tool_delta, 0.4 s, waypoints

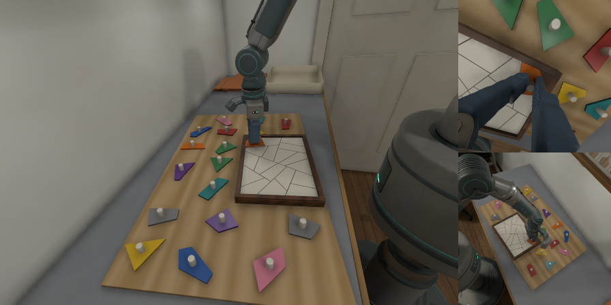R 51 382 601, 0 100 3, -3 -3 100, 12. Base. Camera 428, -5 59 81, 100 8 0

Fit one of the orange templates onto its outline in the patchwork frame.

R501500502500500500515 B500500500
